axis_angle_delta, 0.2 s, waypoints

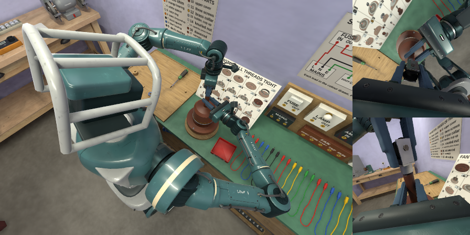R 453 -42 262, 16 99 0, 99 -16 0, 22. L 453 -43 328, -1 0 -100, -88 -47 1, 33. Base. Camera -10 -288 928, 36 37 -85, 67 -74 -3

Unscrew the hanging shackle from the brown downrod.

right position: 0.0 -0.1 0.0; rotation: -0.98 0.00 -0.21 0.9; gripper: 1.0
left position: 0.1 0.1 0.0; rotation: 0.01 -0.01 1.00 51.3; gripper: 2.3
base: -0.1 0.0 0.0
